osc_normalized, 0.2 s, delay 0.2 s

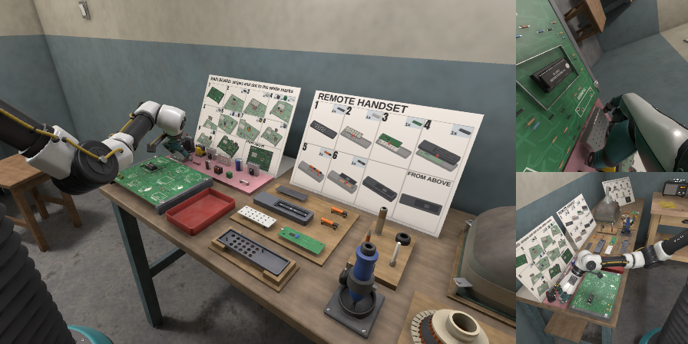R 581 -403 29, 40 -30 -87, 61 79 0, 54, tips 15 0 124, 15 94 125, 6 44 74, -10 40 66, -21 39 59. Base. Camera -355 -707 465, 88 2 -48, 2 -100 0

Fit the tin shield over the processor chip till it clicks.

[0.000, 0.000, 0.000, 0.000, 0.000, 0.000, 0.01, -0.001, 0.037, 0.000, 0.001, -0.040, 0.000, 0.000, 0.000, 0.000, 0.000, 0.000, 0.000, 0.000, 0.000, 0.000, 0.000, 0.000, 0.000]
